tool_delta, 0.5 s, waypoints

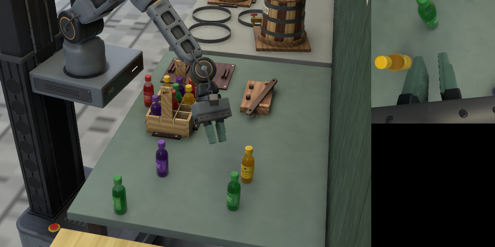R 80 840 1167, 20 76 -61, -95 0 -32, 17. Base. Camera 993, 0 56 83, 100 1 0

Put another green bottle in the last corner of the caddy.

R533498527505495494520 B500500500
